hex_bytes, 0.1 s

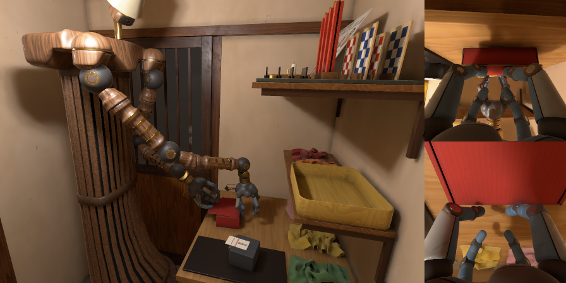R 226 728 1168, 17 98 -3, 82 -13 56, 70, tips 0 -45 179, 45 0 179, 0 44 179, -45 0 179. L 23 697 1215, 79 59 -16, -27 57 78, 55, tips 0 37 179, 38 0 179, 0 -38 179, -37 0 179. Base. Camera 1624, 0 26 96, 100 -2 0

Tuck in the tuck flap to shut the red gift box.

800800800800800800A4780080080080080080080080080080080080082F82383B7D8811812B6B800800800800800800800800800800800800800800800
